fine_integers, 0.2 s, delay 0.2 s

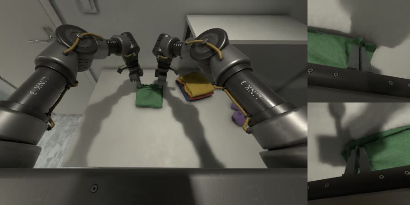R 640 -45 41, -8 8 -99, -99 9 8, 6. L 646 95 41, -10 -16 -98, 99 -10 -8, 3. Base. Head 0 54. Camera 122 0 574, 58 0 -81, 0 -100 0
63969,-4524,4093,21061,-23168,-1718,606,64588,9475,4120,22679,20752,-2842,330,0,0,0,-4,9507

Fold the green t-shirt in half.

64323,-4609,3963,21055,-23176,-1698,1806,64835,9492,4045,22653,20709,-2767,1830,-1,1,0,-9,9493
